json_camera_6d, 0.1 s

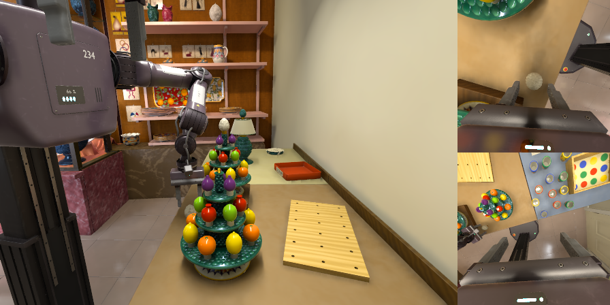R -146 -131 273, 2 97 25, -24 25 -94, 110. L -136 173 792, 2 97 25, -99 6 -12, 58. Base. Camera 1290, -2 -97 -25
{"right": {"position": [-0.146, -0.131, 0.273], "rotation": [0.972, 0.039, -0.233, -0.236, 0.246, -0.940], "gripper": 0.110}, "left": {"position": [-0.136, 0.173, 0.792], "rotation": [0.134, 0.240, -0.962, -0.991, 0.056, -0.124], "gripper": 0.058}, "base": [0.000, 0.000, 0.000]}

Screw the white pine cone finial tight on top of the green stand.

{"right": {"position": [-0.145, -0.131, 0.273], "rotation": [0.972, 0.039, -0.233, -0.236, 0.246, -0.940], "gripper": 0.110}, "left": {"position": [-0.135, 0.201, 0.800], "rotation": [0.133, 0.239, -0.962, -0.991, 0.056, -0.123], "gripper": 0.058}, "base": [0.000, 0.000, 0.000]}
